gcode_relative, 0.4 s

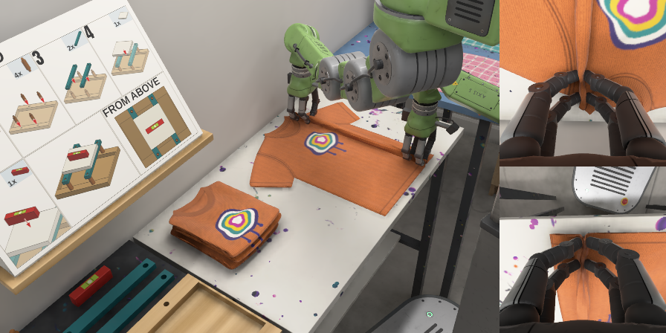R 272 -123 816, 0 0 -100, -27 96 0, 2, tips 18 -7 146, 18 11 146, -18 7 147, -18 -11 146. L 618 -30 817, 0 0 -100, -26 97 0, 0, tips 18 6 148, 18 -10 148, -18 -8 148, -18 9 147. Base. Camera -402 846 1735, 65 -42 -63, -60 -80 -8

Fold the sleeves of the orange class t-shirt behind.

T1 G91 G1 X-2.0 Y4.5 Z12.6 A0.0 B0.0 C0.0 S0.0
T2 G91 G1 X-0.9 Y4.8 Z13.0 A0.0 B0.0 C0.0 S0.0
